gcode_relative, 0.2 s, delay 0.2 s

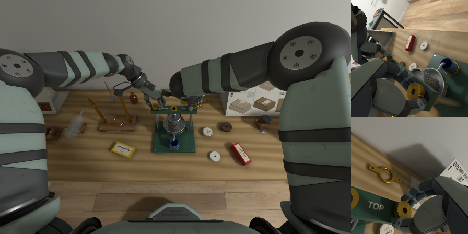R 537 -73 214, 0 -1 -100, 88 -47 0, 26, tips 11 18 105, 20 57 106, 5 56 105, -8 35 48. L 533 88 214, 0 0 -100, 25 97 0, 26, tips 14 -20 104, 19 -59 105, 5 -59 105, -8 -34 48. Base. Head 0 54. Camera 129 2 694, 58 0 -81, 0 -100 0

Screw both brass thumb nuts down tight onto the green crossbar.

T1 G91 G1 X-0.2 Y0.4 Z-0.5 A0.5 B0.5 C23.8 S43.9
T1 M100 (thumb) 1.1 -6.3 -1.0
T1 M100 (index) 0.0 6.5 -0.9
T1 M100 (middle) 1.1 10.4 -0.9
T1 M100 (ring) 0.0 -0.9 4.5
T2 G91 G1 X0.5 Y0.1 Z-0.1 A-0.1 B0.3 C23.3 S43.9
T2 M100 (thumb) -1.1 8.2 0.1
T2 M100 (index) 0.2 -6.8 -0.1
T2 M100 (middle) -0.1 -7.4 0.0
T2 M100 (ring) -0.5 0.9 3.8
